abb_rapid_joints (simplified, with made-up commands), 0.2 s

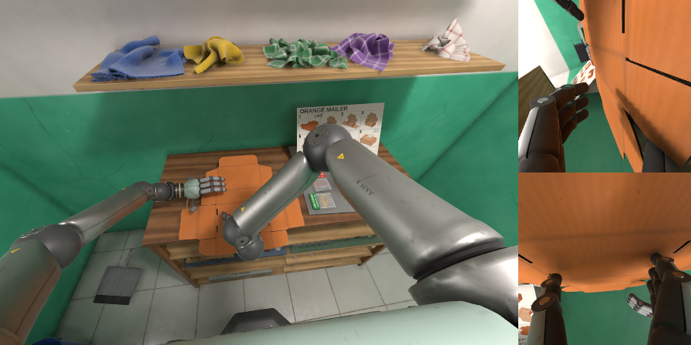R joints 85 -4 -131 105 -67 -62 114, 503 11 839, 74 7 -67, -7 100 3, 126, tips 0 -76 145, 23 74 146, 0 74 147, -23 74 147. L joints 53 33 -80 51 -26 53 13, 644 98 858, 17 -95 -25, 33 29 -90, 48, tips 0 34 145, 23 -32 147, 0 -32 147, -23 -32 147. Torso joints 781. Base. Head -7 48. Camera 134 -7 1506, 66 -8 -74, -12 -99 0
T_ROB_R: MoveAbsJ [85.2,-4.2,-131.5,105.2,-67.3,-61.7,113.9], v10, fine, tool0;
T_ROB_R: g_MoveTo 126.1;
T_ROB_R: Set_thumb [0.0,-75.7,145.3];
T_ROB_R: Set_index [23.0,73.7,146.3];
T_ROB_R: Set_middle [0.0,73.9,146.5];
T_ROB_R: Set_ring [-23.0,73.8,146.9];
T_ROB_L: MoveAbsJ [53.0,33.2,-79.8,51.2,-25.6,53.0,13.2], v10, fine, tool0;
T_ROB_L: g_MoveTo 47.9;
T_ROB_L: Set_thumb [0.0,33.8,144.9];
T_ROB_L: Set_index [23.0,-31.8,146.5];
T_ROB_L: Set_middle [0.0,-31.8,146.5];
T_ROB_L: Set_ring [-23.0,-31.8,146.5];
Set_torso [781.3];
Set_base [0.0,0.0,0.0];
Set_head [-6.7,47.9];

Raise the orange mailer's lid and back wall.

T_ROB_R: MoveAbsJ [85.0,-4.3,-131.5,105.1,-67.4,-61.7,114.0], v10, fine, tool0;
T_ROB_R: Set_thumb [0.0,-74.8,145.7];
T_ROB_R: Set_index [23.0,73.4,146.8];
T_ROB_R: Set_middle [0.0,73.4,146.9];
T_ROB_R: Set_ring [-23.0,73.3,146.8];
T_ROB_L: g_MoveTo 48.0;
T_ROB_L: Set_index [23.0,-32.1,146.6];
T_ROB_L: Set_middle [0.0,-32.1,146.6];
T_ROB_L: Set_ring [-23.0,-32.1,146.6];
Set_base [0.0,0.1,0.0];
